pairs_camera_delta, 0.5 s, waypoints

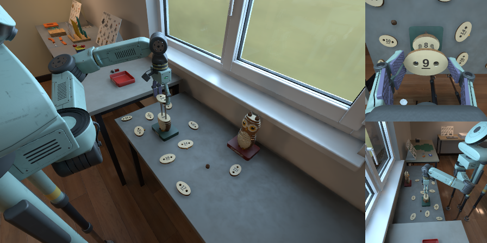R -94 -113 852, -1 75 66, 60 53 -60, 77. Base. Camera 697, 1 -75 -66

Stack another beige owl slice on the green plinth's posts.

position x=-3 y=+53 z=+43 rotation rx=+9.3 ry=+8.4 rz=-9.7 grip=-8 | base forward=+0 left=+0 turn_left=+0.0
